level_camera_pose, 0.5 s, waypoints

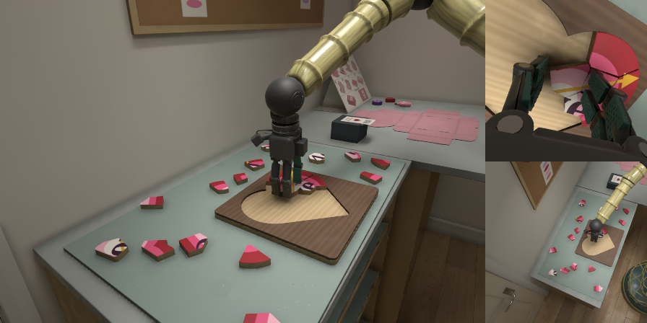R 100 365 686, 5 99 10, 49 -11 86, 59. Camera 417, -2 40 92, 100 4 0
R525591421505599510549489586059

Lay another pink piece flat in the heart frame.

R513587413504599509544490589059
